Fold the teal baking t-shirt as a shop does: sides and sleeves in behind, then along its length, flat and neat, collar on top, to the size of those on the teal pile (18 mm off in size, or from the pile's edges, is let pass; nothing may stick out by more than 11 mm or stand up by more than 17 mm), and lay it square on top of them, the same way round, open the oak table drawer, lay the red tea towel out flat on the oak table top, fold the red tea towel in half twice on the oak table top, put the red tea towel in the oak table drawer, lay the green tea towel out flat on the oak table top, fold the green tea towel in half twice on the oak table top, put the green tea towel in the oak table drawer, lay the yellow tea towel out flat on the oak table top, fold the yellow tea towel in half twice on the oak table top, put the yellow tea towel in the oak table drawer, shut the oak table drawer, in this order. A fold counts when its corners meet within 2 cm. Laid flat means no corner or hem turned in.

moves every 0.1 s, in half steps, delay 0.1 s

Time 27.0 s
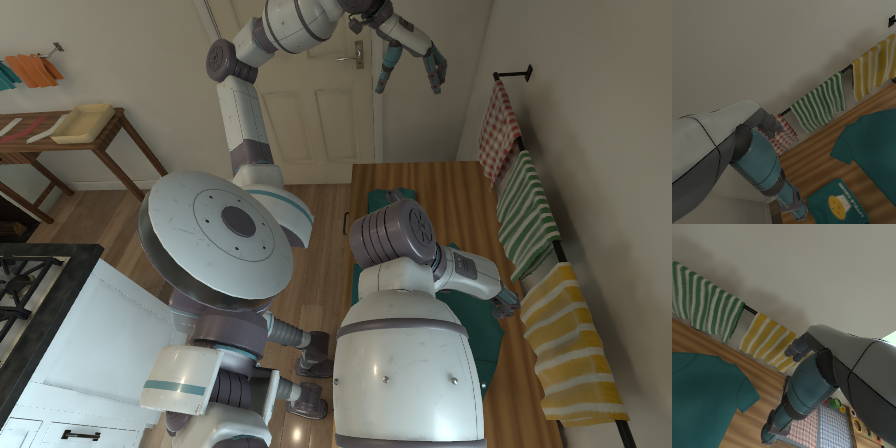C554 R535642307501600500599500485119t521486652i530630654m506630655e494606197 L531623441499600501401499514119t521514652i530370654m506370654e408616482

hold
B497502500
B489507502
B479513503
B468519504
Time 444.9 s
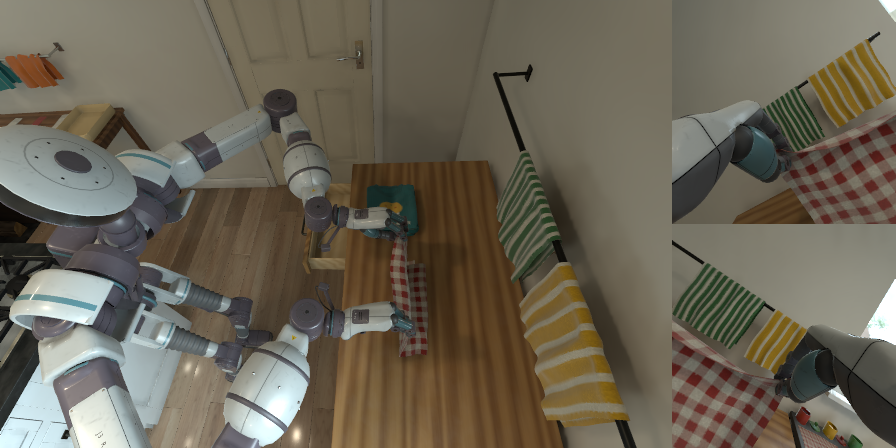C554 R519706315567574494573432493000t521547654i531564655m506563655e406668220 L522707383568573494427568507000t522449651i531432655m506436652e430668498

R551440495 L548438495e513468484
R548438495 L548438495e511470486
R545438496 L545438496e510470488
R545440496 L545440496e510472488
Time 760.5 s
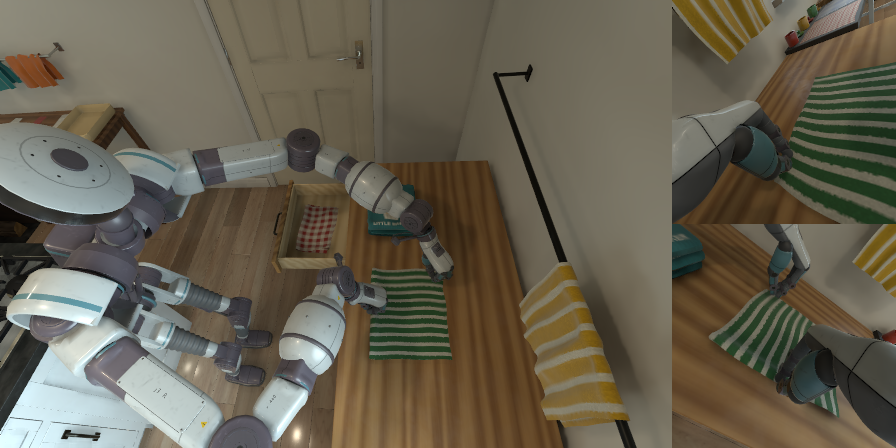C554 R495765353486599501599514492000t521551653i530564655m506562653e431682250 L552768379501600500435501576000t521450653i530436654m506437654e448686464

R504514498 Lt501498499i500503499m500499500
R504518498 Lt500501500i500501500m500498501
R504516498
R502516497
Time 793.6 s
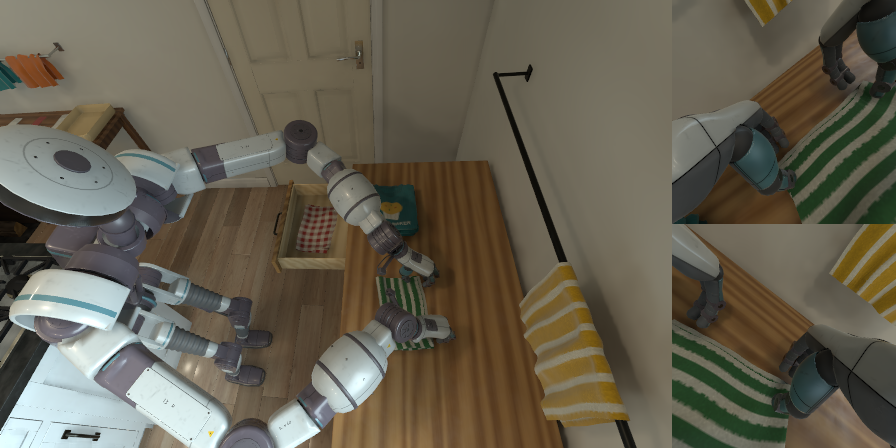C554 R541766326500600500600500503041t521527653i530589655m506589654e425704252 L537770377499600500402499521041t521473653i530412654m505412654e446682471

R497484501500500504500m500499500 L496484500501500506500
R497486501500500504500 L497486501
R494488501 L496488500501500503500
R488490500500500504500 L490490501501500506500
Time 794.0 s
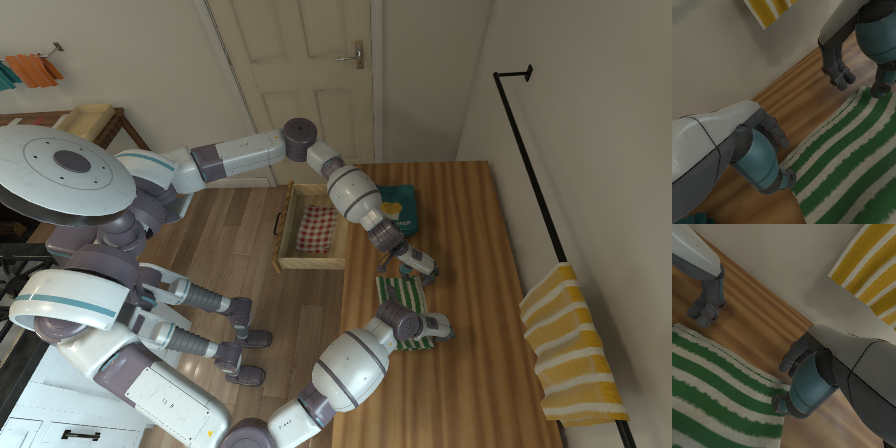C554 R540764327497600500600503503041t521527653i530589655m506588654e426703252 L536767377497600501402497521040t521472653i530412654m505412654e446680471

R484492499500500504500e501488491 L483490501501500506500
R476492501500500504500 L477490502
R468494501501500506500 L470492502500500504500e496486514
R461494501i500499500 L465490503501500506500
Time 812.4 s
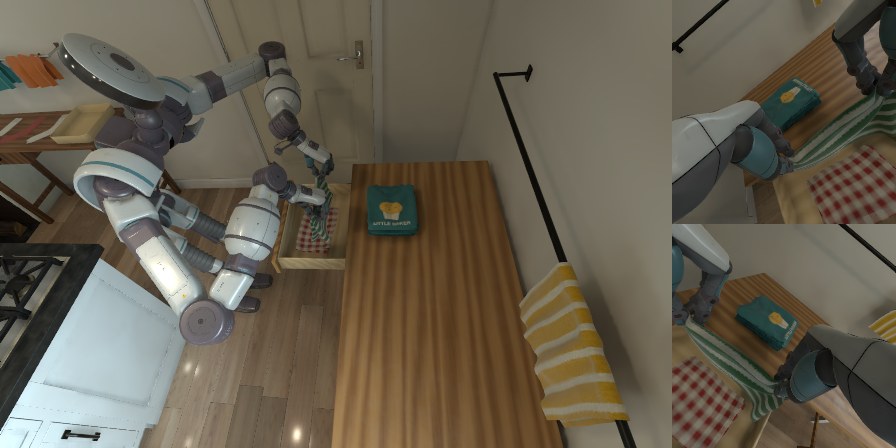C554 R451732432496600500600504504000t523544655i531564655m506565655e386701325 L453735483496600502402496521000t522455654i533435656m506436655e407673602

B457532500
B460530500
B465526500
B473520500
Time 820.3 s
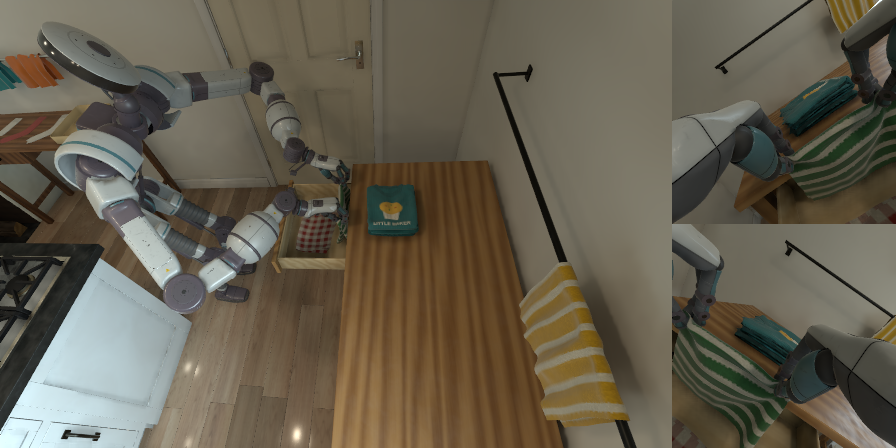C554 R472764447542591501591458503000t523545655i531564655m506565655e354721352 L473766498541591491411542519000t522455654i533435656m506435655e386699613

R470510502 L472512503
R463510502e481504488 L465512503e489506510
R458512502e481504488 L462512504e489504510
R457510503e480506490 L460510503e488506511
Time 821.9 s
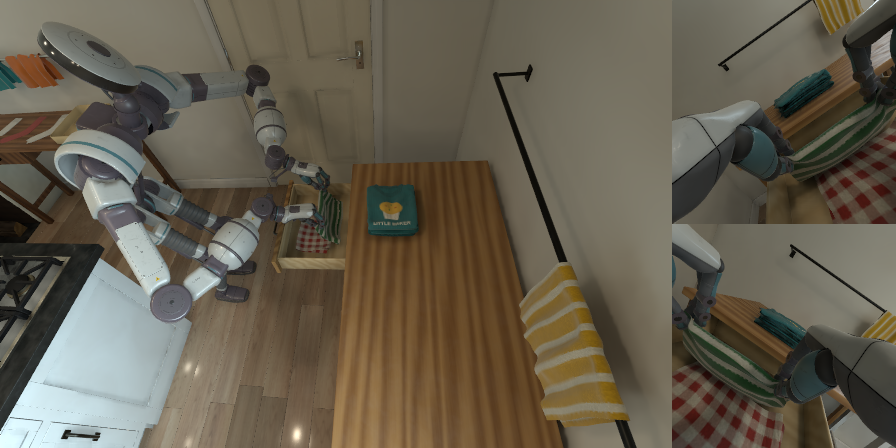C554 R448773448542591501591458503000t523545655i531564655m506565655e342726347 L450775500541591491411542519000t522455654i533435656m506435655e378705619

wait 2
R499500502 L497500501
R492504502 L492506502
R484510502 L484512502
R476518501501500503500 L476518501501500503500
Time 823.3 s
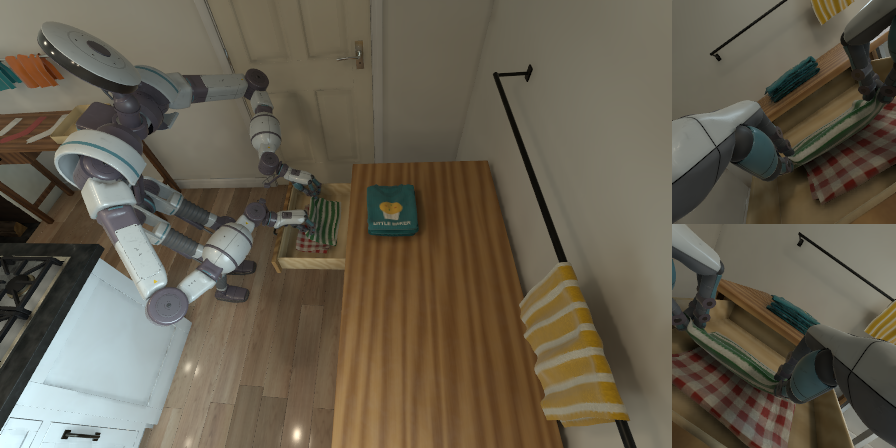C554 R435785450536593501593464503000t523545655i531564655m506565655e336729346 L437788501535593492409536520000t522455654i533435656m506435655e374711619

R489524502500500512500 L487528501503500509500
R493518500499500509500 L493522500502500508500
R496512500 L496514500501500506500
R497504501501500503500
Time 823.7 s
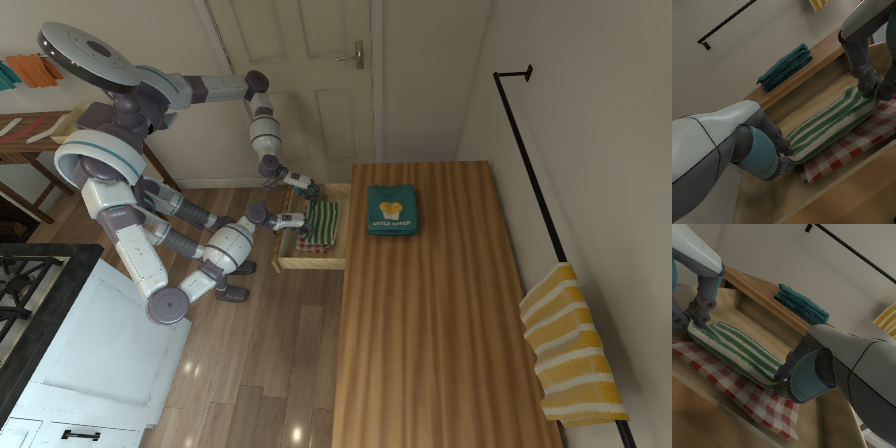C554 R432790450529596501596471504000t523545655i531564655m506565655e336730347 L434794502528596494406529520000t522455654i533435656m506435655e374712618

R499502502
L500500500
hold
hold
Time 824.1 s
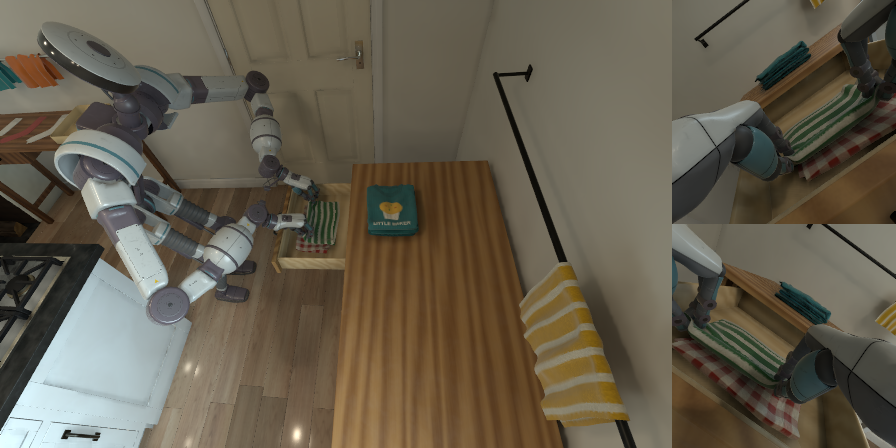C554 R432791450528596501596472503000t523545655i531564655m506565655e336730347 L433795502528596494406528520000t522455654i533435656m506435655e374712618

hold
R498500499498500506500t501524491i498485494m501493496 L499500502500500507500t501478493i496516494m500505497
R497500498500500512500t500518495i498491497m500496498 L498500503501500513500t500484495i497509496m500503498
R497500498500500519500t499507498i499504501m500502499 L498498503504500519500t500495498i498498499m500496499
R496500495498500525500t499507498i499503500m500500499 L496498502506500523500t500495499i500496501m500499500e523472494
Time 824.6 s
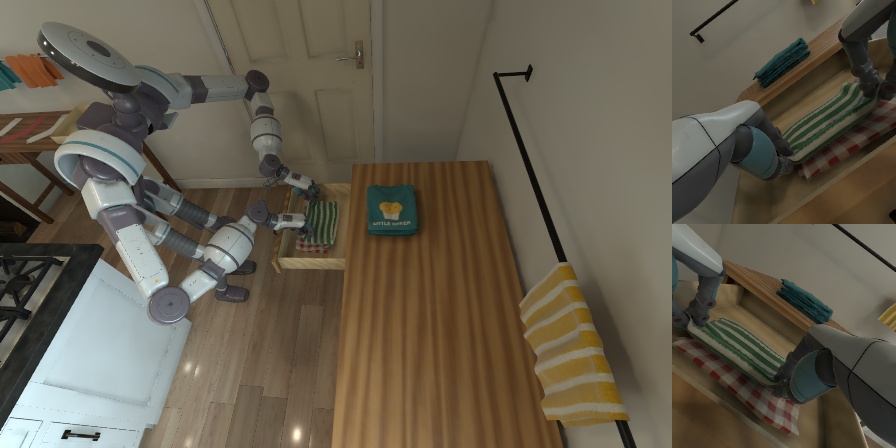C554 R431791450524597501597476504000t523544655i531563655m506565655e337729347 L433795502523597495405524520000t521455654i530435656m506435655e375711618

R495498497499500528500t499504498i499508500m500503499 L494498501507500526500t501497499i500491500m500496500
R495498497499500528500t499507498i499505500m500499499 L494498501506500528500t501495499i500496498m500499500
R497498498499500528500t499504498i500509499m500502499e532480506 L496498502504500527500t501499499i499495496m500495500
R498496499498500525500t499503498i500502496 L496496502504500527500t500498499i499499497m500498500
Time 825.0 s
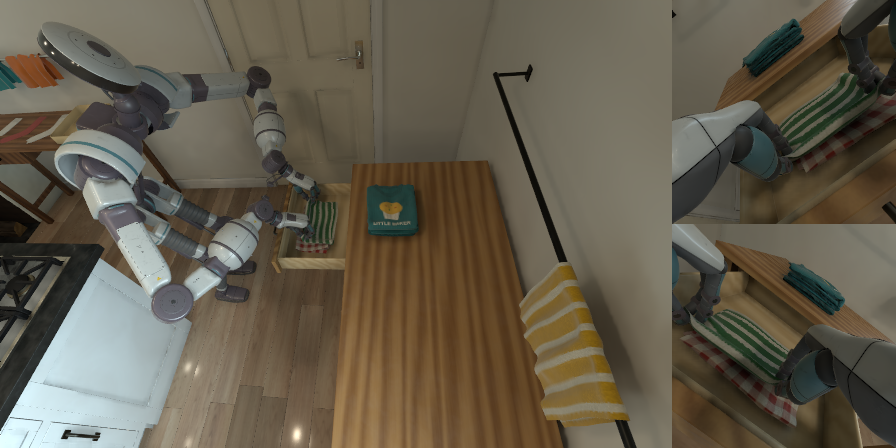C554 R429791449505600500600495504002t522547654i530570656m506568655e342726348 L431795503505600499402505521004t521454654i530428656m506431655e379706617

R497496501499500523500t498498498i500504496m500505499 L497496501505500525500t500502499i500496498m500495500e525474487
R497498501499500521500t498498499i500500499m500503500 L498496499505500522500t500503499m500498500
R500496500499500516500t498494500i500504501m500506500 L498496499504500517500t500508499i500494499m500495500
R499496502500500512500t500491501i500504502m500507500 L500498500502500511500t500510500i500494501m500493500
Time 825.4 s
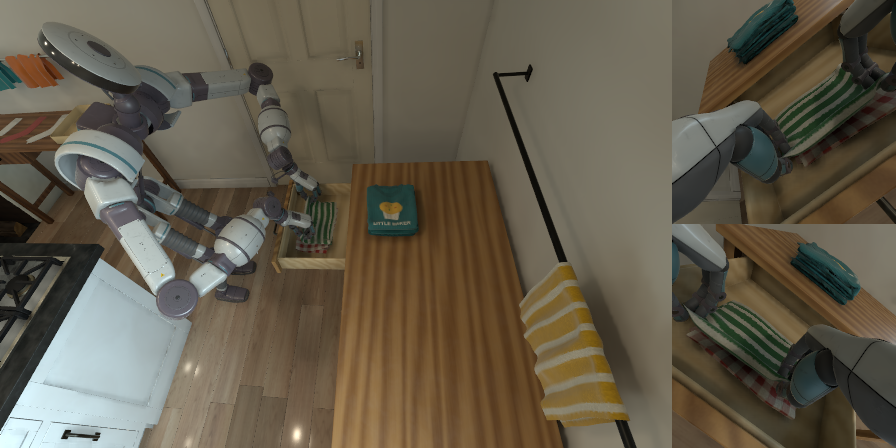C554 R428791449488599500599512503006t521547652i530574652m506572654e348723349 L430794503487599503403487521009t522455653i530424653m506427654e384701614

R499500502500500507500t501489501i500507501m500508500 Lt500511501i500494502m500491500
R500500500t501490501i500507501m500507501
hold
Ri500502500 Lt500501500
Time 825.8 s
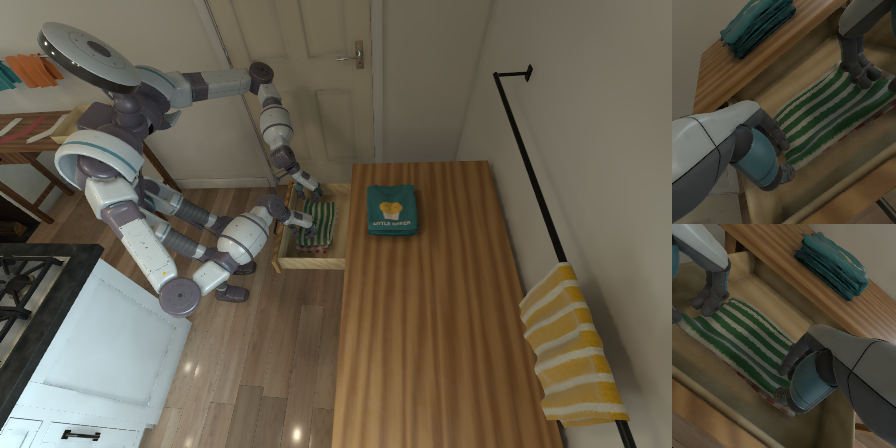C554 R427790450482598500598518504026t521535653i530582654m506582655e350723350 L429794503483598504404482521029t521467653i530417654m506417655e385700613

Rm500501500
hold
R501494498 L500494500
R504484500 L504482498
R509474501e510486499 L508474495
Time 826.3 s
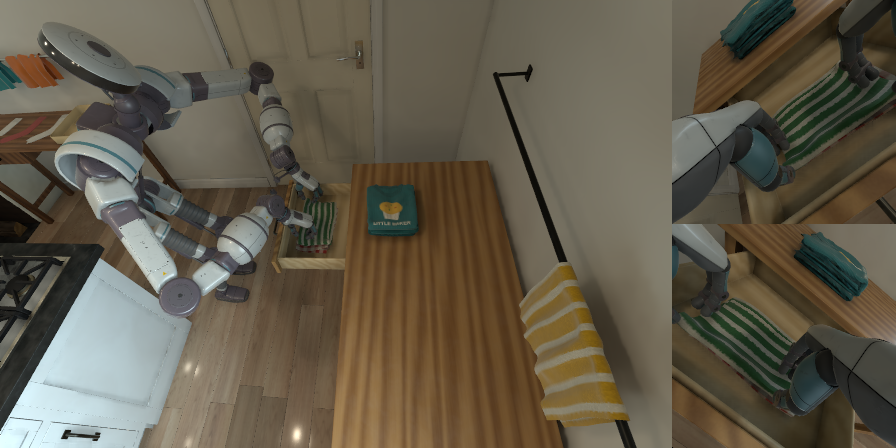C554 R427790449482598500598518504029t521533653i530583654m506583655e350722350 L429794503483598504404482521029t522467653i530417654m506417655e385700614

R511472502499500497500e512484500 L509472497
R511472502 L509470497499500497500
R509474501 L509472497
R511472502 L509472497
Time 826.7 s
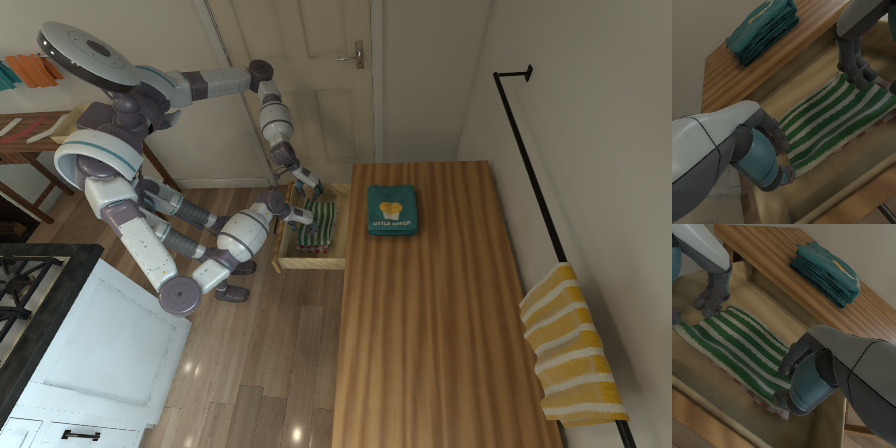C554 R429784450483599499599517503029t521533653i530583654m506583655e352720350 L431788502484599503404483521029t522467653i530417654m506417655e386697614

R511472502 L509472497e508482498
R506478502 L507478497
R504488500
hold
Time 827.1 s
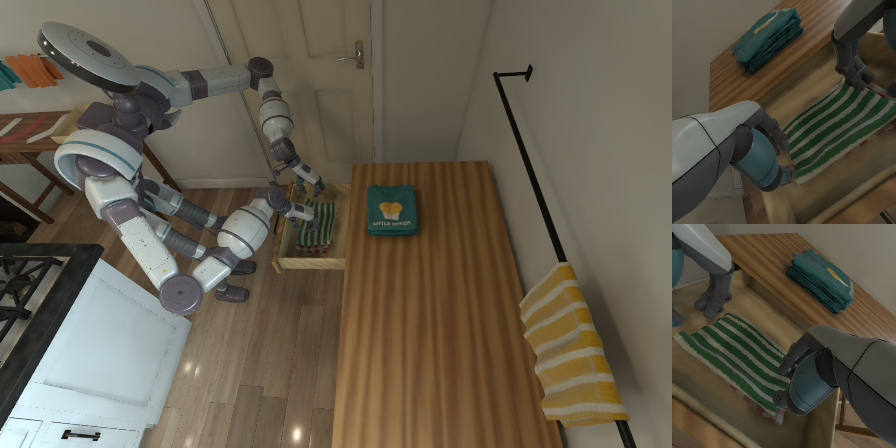C554 R431779450483599499599517503029t521533653i530583654m506583655e354718350 L433782502484599503404484521029t522467653i530417654m506417655e387694614

R500500500 L500500500
hold
L501500498499500497500t500501500m500499500
L499500497499502494500
L498504496499504494500t500503500i500497500m500497500
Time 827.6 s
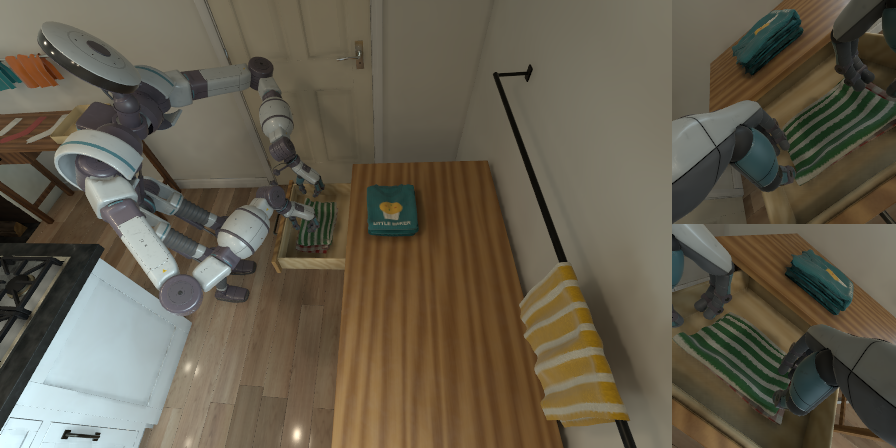C554 R431778450483599499599517503029t521533653i530583654m506583655e354718350 L433782501485599503403484521030t522467653i530417654m506417655e387694614

L498506496498504492500m500498500
L498510496498504489500t500503500i500497500m500497500
L498512496497504486500t500503500i500497500m500497500
L498516496497504486500t500503500i500497500m500497500
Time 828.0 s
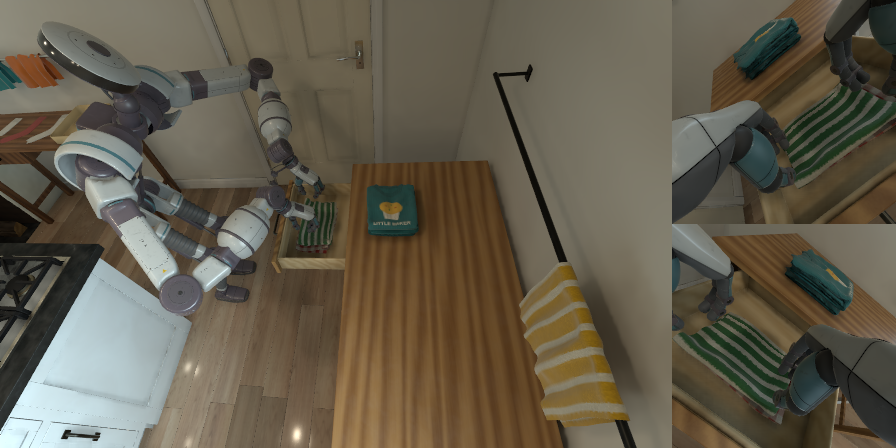C554 R431778450483599499599517503029t521533653i530583654m506583655e354718350 L433783500492600502403492524036t521470653i530414654m506414655e385697615

L498518496496504488500t500504500i500497500m500497500
L499520497496504488500
L498522499496504488500t500504500i500496500m500496500e490514505
L498524499496504488500i500497500m500497500
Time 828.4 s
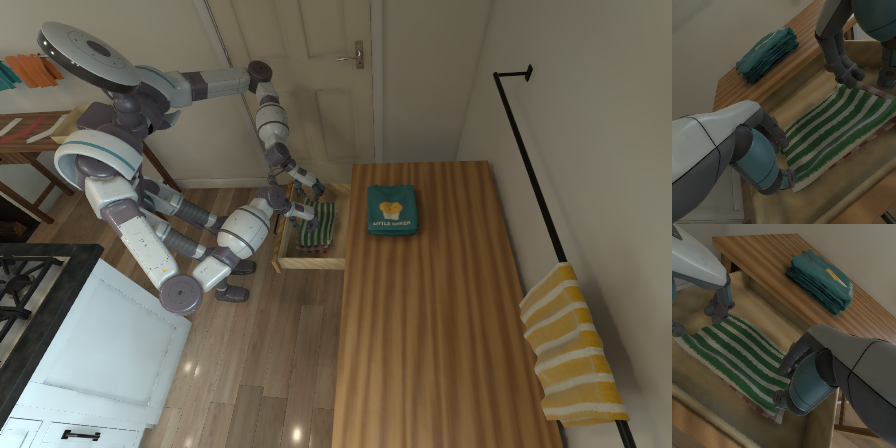C554 R431778450483599499599517503029t521533653i530583654m506583655e354718350 L433787500501600500404501527043t521474653i530410654m506410655e382701616

L503524499496504488500t500504500i500496500m500496500
L503530499498502489500
L506534502497502491500
L510534499499500494500t500499500i500501500m500501500
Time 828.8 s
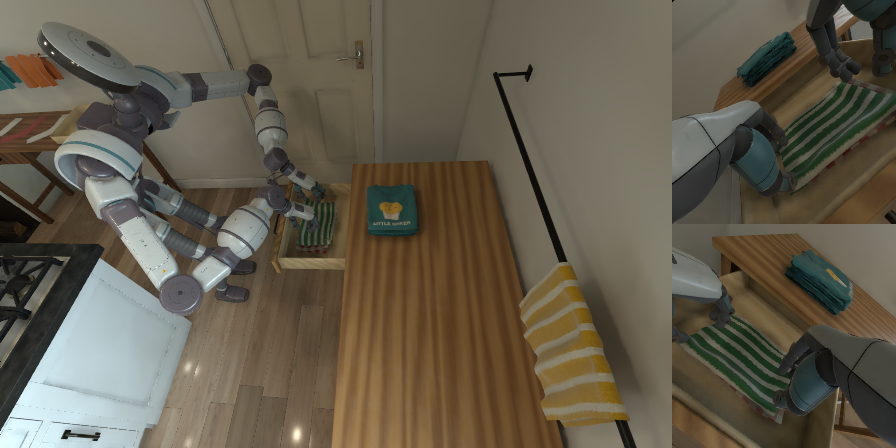C554 R431778450483599499599517503029t521533653i530583654m506583655e354718350 L434793499510600497405510529051t521478653i530406654m506406655e380706616

L512530500502500501500
L510524499501500506500i499500500m500501500e510500488
L508518498501500506500t501495500i500502500m500501500
L506510499t500499500i500501500
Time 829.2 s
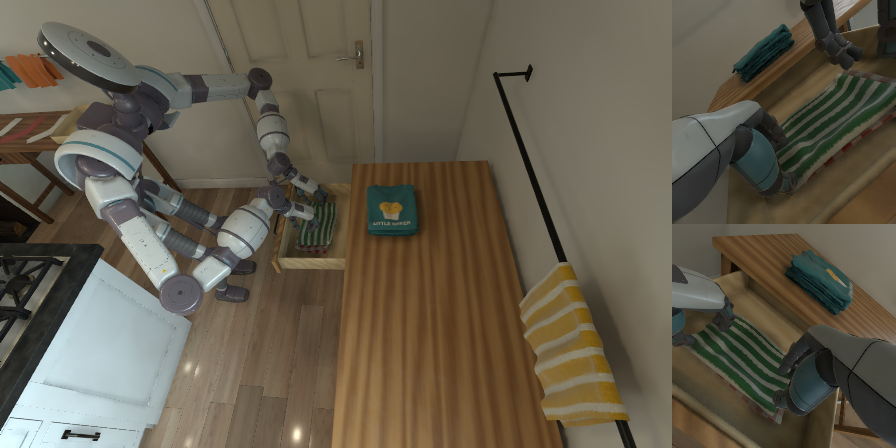C554 R431778450483599499599517503029t521533653i530583654m506583655e354718350 L436799499509600498405509529050t521477653i530407654m506407655e381707615

Lt500497500i500502500m500502500
Lt501493499i500504499m500503499
L500502500500500500500t501492499m500503499
Lt500495500i500503500
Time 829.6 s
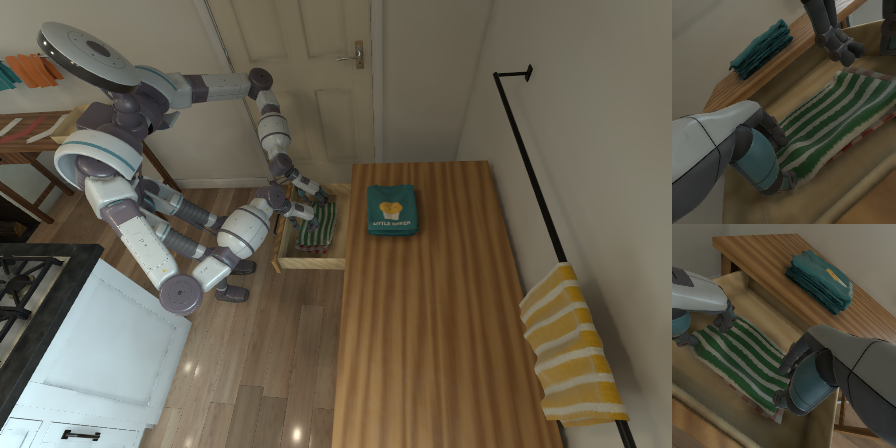C554 R431778450483599499599517503029t521533653i530583654m506583655e354718350 L436800499507600498405508530045t521474653i530409654m506409654e381707614

Lt500499500m500501500
hold
Lm500501500
Lt500501500
L501502503499500497500i500499500
L499502502499500494500
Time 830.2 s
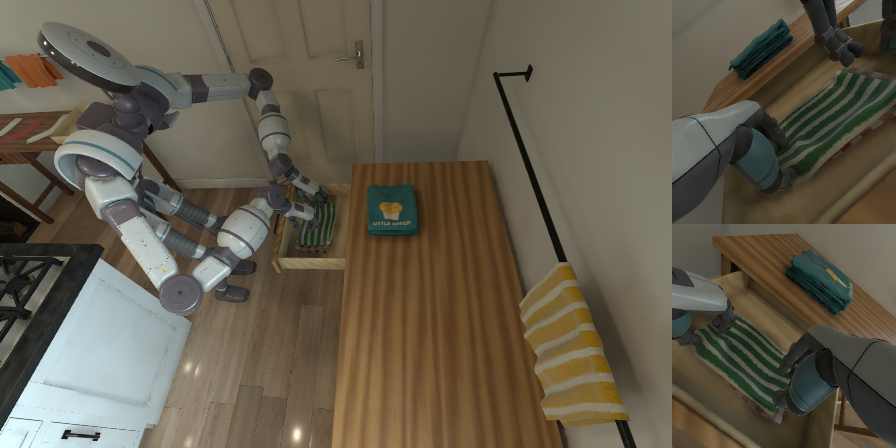C554 R431778450483599499599517503029t521533653i530583654m506583655e354718350 L436800499507600498405507530039t522471653i530412654m506411654e381707614

L500504500t500502501i500498501m500499501
L503504499t500503501m500498501
L506504499t500508500i500495500m500494500
L506504499t500503500i500500499m500499500
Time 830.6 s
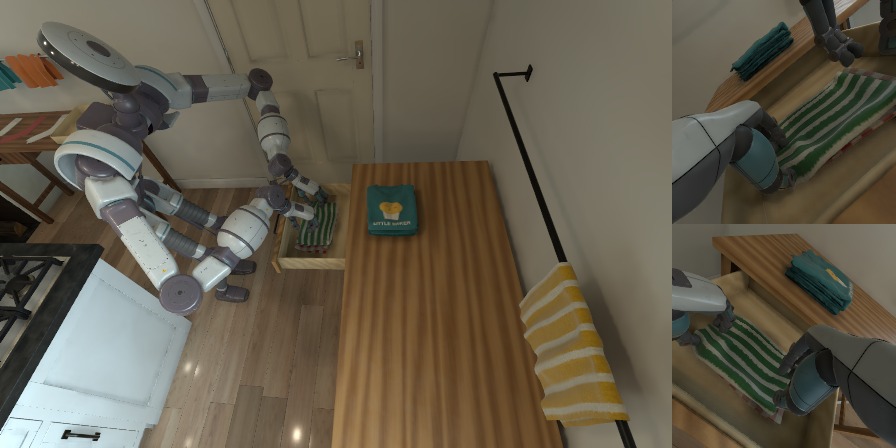C554 R431778450483599499599517503029t521533653i530583654m506583655e354718350 L436800499509600497405510530042t522472653i530410655m506410655e381708614

L506504499t500506500i500497500m500497500
L504504500499500502500i500499500m500499500
L504504500t500508500i500495500m500495500
L504504500t500511500i500493500m500493500
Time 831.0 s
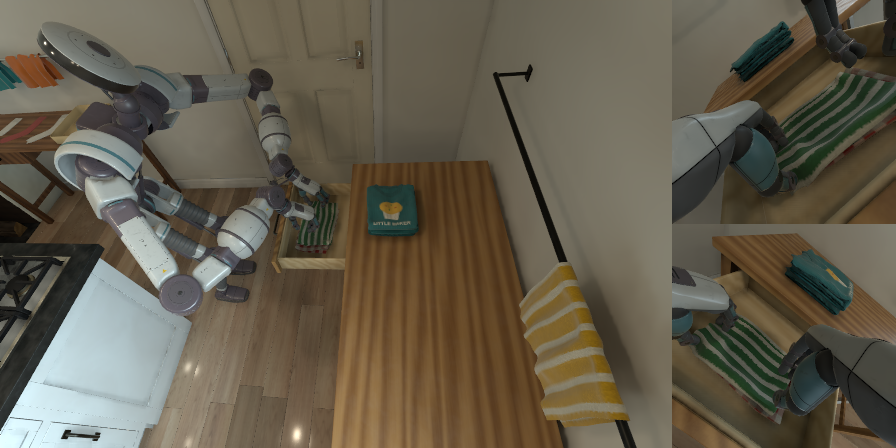C554 R431778450483599499599517503029t521533653i530583654m506583655e354718350 L438800499508600497405509529050t522477653i530407655m506407654e381707614

L503504499t499512500
hold
Lt500506500
hold
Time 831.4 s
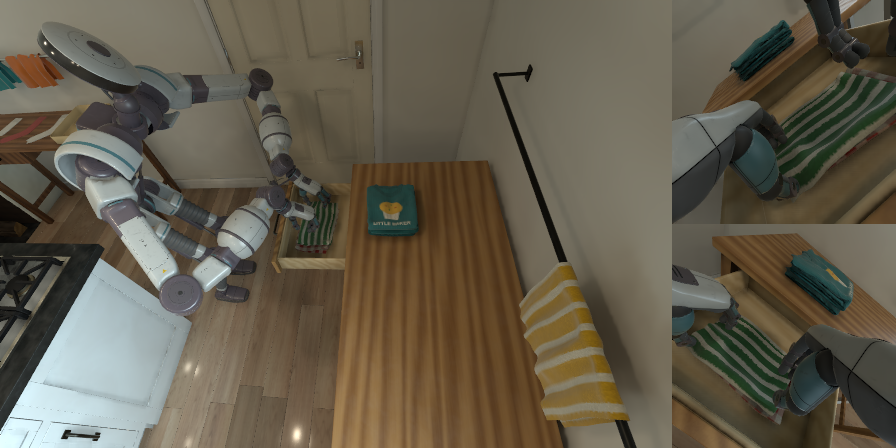C554 R431778450483599499599517503029t521533653i530583654m506583655e354718350 L438800499508600497405509529067t521488653i530400655m506400654e381707613

Lt500502501
hold
L497498501t501499500
L494490501500500496500t501491500i500505500m500503500
L492478502498500492500t501483498i500510499m500505499
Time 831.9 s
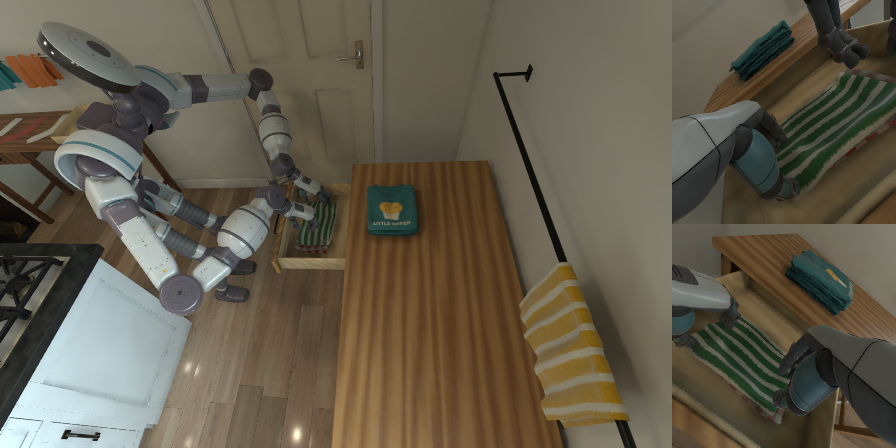C554 R431778450483599499599517503029t521533653i530583654m506583655e354718350 L438799499509600497405509529067t521487653i530400655m506400654e381707614

L489466502497498491500t501479498i500513499m500507499e491490513
L489460502499498497500t500502500i501500500m500501500
L489458502501496506500t499506501i500497501m500502501
L491460503502494511500t499504501i500499501m500504501
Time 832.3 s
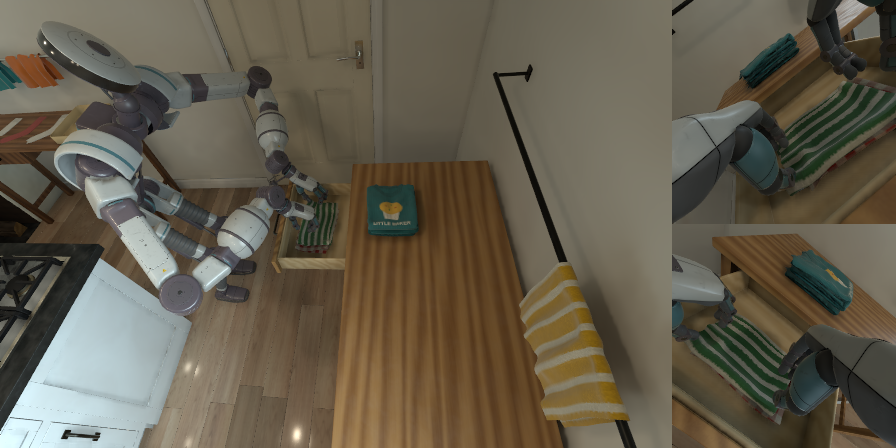C554 R431778450483599499599517503029t521533653i530583654m506583655e354718350 L436792499512599496405513528047t522474653i530409654m506405654e380704616

L491460506504494512500t500496500i500503500m500501500
L491460506504496512500t501490499i500507499m500501499
L491464506502496511500t500498500i500503500m500503500e511472502
L491474506502496508500t500498500i500503500m500504500e510476499
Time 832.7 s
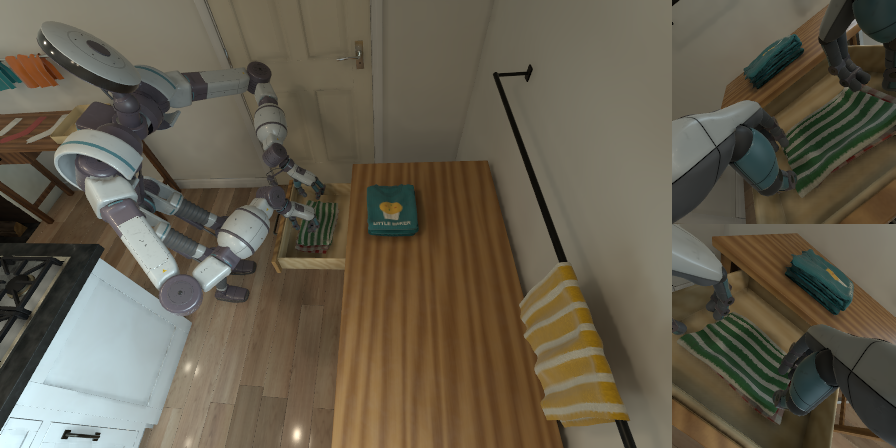C554 R431778450483599499599517503029t521533653i530583654m506583655e354718350 L434783501504600499403504524042t522471653i530412654m506407654e382699617

L494480506503498507500m500504500
L496488502i500502500m500499500
Lt500493499i500506499m500501500
Lt499500500i500501500m500500501
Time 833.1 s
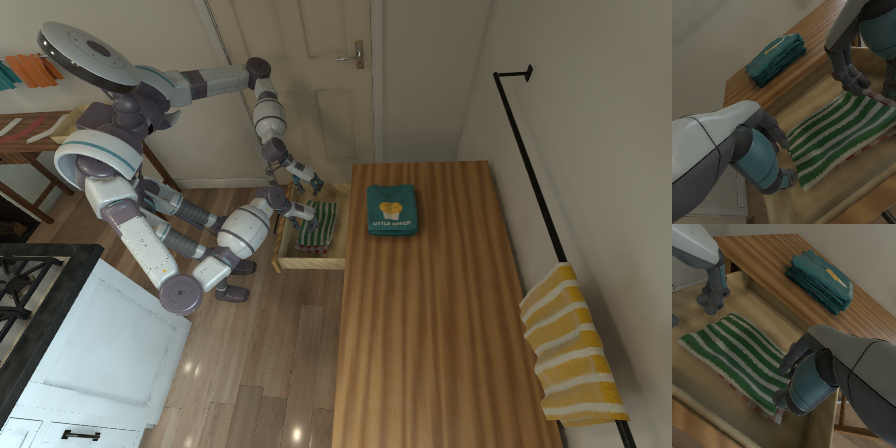C554 R431778450483599499599517503029t521533653i530583654m506583655e354718350 L432779501501600500403500523039t522471653i530414655m506410654e382696618

Lt500494499i500503499m500503499
Lt500504501i500496501m500501500
R500488500499500497500t500499500i500501500m500501500 L502488501t500503501
R503466499502498494500t501500500i500500501m500500499 L504470500
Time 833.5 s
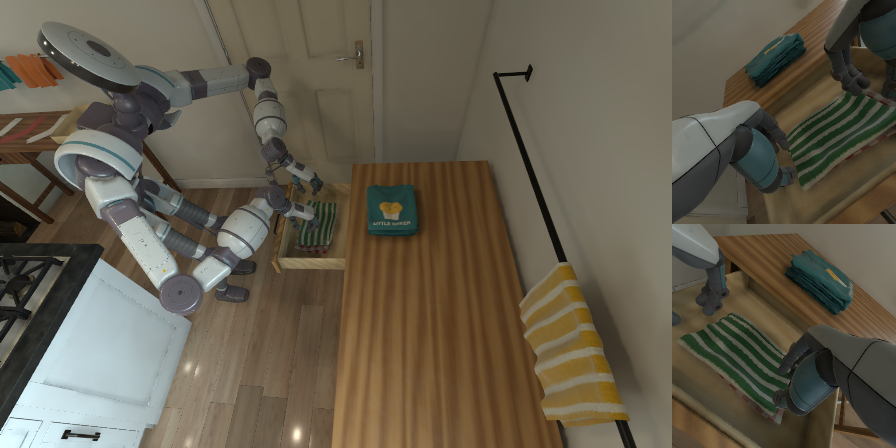C554 R431778450483599499599517503029t521533653i530583654m506583655e354718350 L432780501500600500403500523033t522468652i530416654m506412654e383696618

R507442497501494491500t500496500i500503500m500503500 L509446501499504497500t500503500i500497500m500499500
R512422493500492488500t500499500i501500500m501500500e505464482 L512426500498506496500t500499500i500500499m500501500e500462514
R514414493501492487500t500497500i500503500m500503500e504460479 L519416503498506496500t500503500i500497500m500498500e500452514
R517418492501490487500t500495500i500505500m500506500e500464481 L524420503498506496500t500502500i500498500e500456514
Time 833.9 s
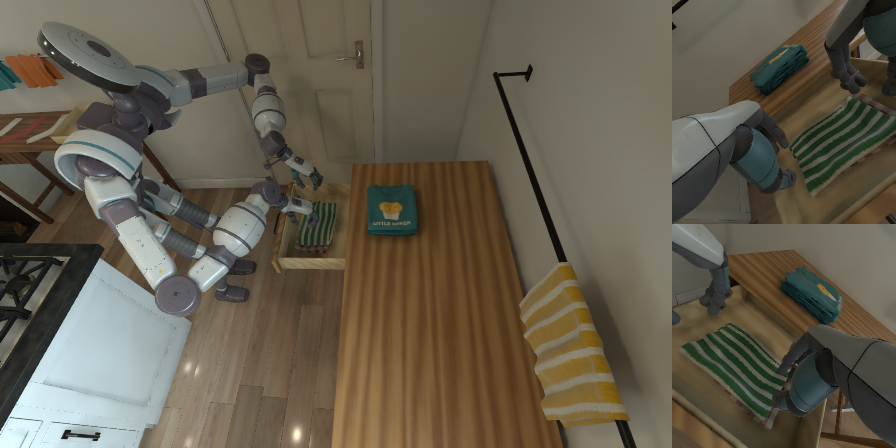C554 R433767449490599499599510507033t521531653i530585655m506585655e354713347 L434769502502600499403502525040t521472653i530412655m506412654e383691620

R521428490502492482500e493470481 L527424506497506491500e494464517
R525432487503494476500 L534426510496506481500e485472524
R528436482504496472500m500501500 L541424517493504474500e477478528
R534438481503496469500i500501500 L548426521491502473500e473482530
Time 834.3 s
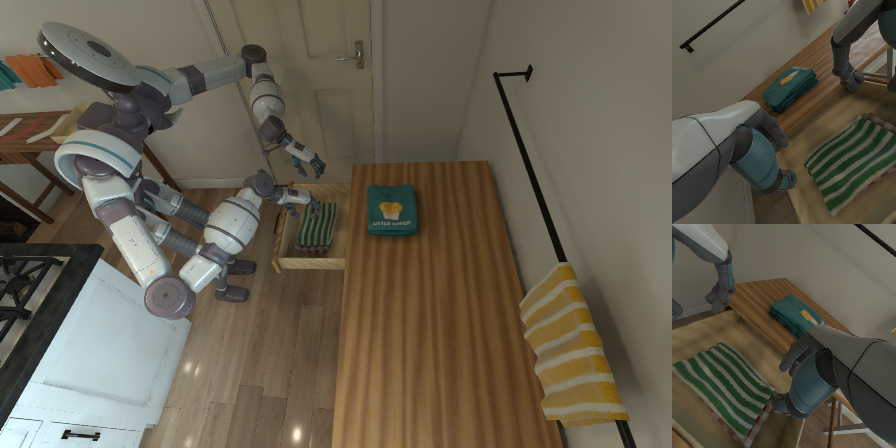C554 R439748447507600501599493513043t521526653i530590655m506591655e351706341 L442750503513599496406514530043t521474653i530410655m506410654e380682625

R537442479503496469500 L556430527492502471500
R541448477505496470500 L561436527492504471500
R541456477505498470500 L558450525491504470500
R543462478506498468500 L554458520491502470500
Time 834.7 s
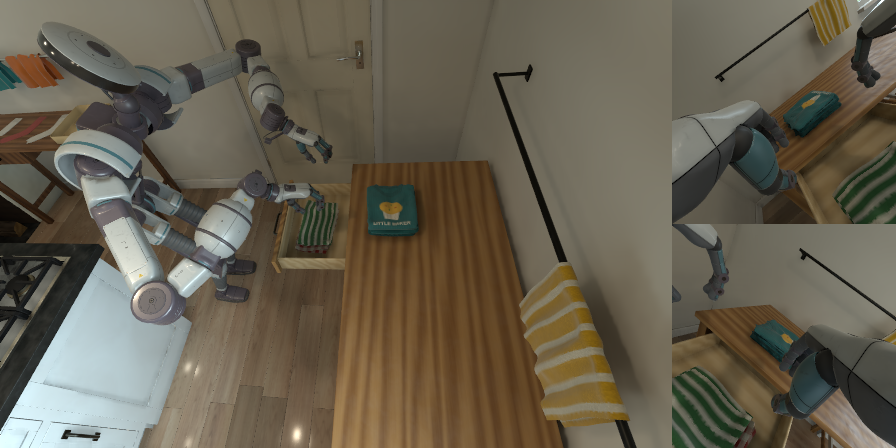C554 R447737443526597503595474516044t521526653i530590655m506591655e347704338 L454736508531595491410532530044t521474653i530410655m506410654e375680630

R540470483503494469500 L547470516491506473500e479508515
R537478483502490471500 L543480511495514475500e479506515
R536482485503486473500 L538488508497518475500e479510515
R535488487502484475500 L533490507497520475500
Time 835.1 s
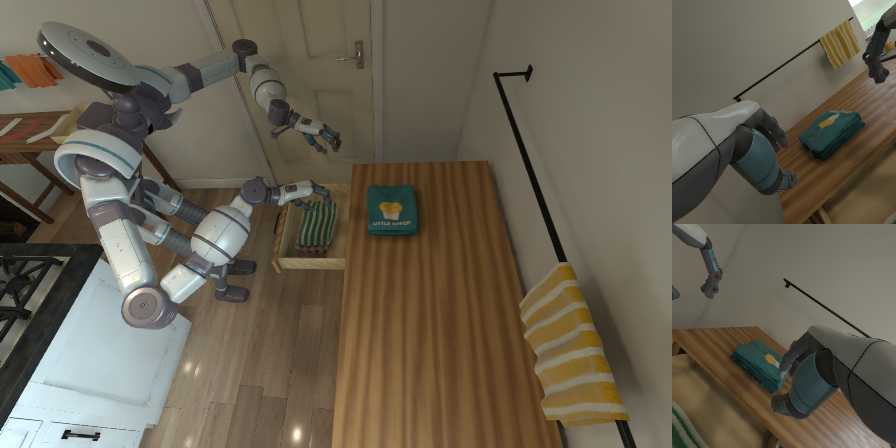C554 R457729439548587508585451520044t521526653i530590655m506591655e340704335 L466728511549585483422552535044t521474653i530410655m506410654e370682634

R534490488500482474500 L532492506496520476500
R531492489500480474500 L532492506496518476500
R531492489499480476500 L530496505498518477500
R529496488499480476500e486508496 L527498506498520477500
